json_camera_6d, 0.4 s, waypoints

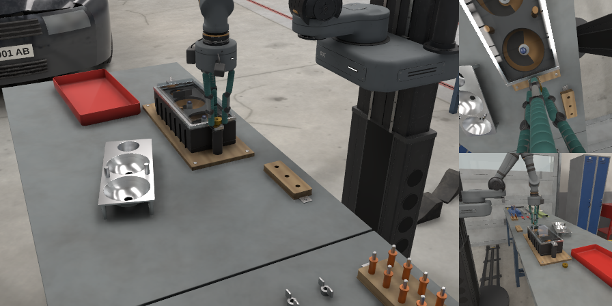R -33 -91 1316, 0 88 48, 66 -36 66, 25. Base. Camera 667, 0 -88 -48
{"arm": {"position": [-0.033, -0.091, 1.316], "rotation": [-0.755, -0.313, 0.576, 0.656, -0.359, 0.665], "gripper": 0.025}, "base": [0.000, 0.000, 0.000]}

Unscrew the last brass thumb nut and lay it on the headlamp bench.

{"arm": {"position": [-0.032, -0.091, 1.316], "rotation": [-0.968, 0.115, -0.222, -0.250, -0.467, 0.848], "gripper": 0.017}, "base": [0.000, 0.000, 0.000]}
